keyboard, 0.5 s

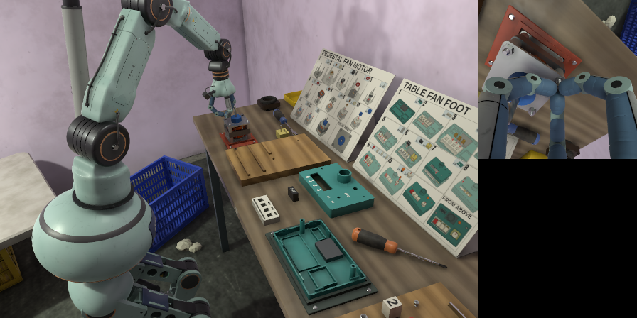R -101 543 1272, 0 100 0, -39 0 92, 5, tips 0 -10 132, 10 5 132, -9 5 132. Base. Camera 633, -5 50 87, 100 9 0

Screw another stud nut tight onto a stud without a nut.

> r1 x5
